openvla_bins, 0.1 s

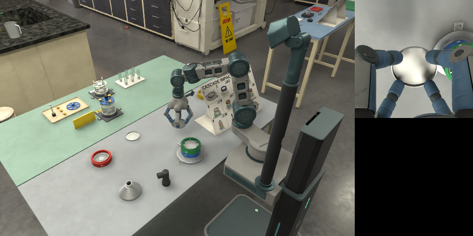R 7 13 1500, 2 79 61, -10 61 -79, 57, tips 0 -37 157, 38 0 158, 0 39 158, -38 0 157. Base. Camera 1063, -2 -80 -61

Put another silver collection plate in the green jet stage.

135 137 115 128 128 128 67 128 128 128 128 128 128 128 128 128 128 128 128 128 128 128
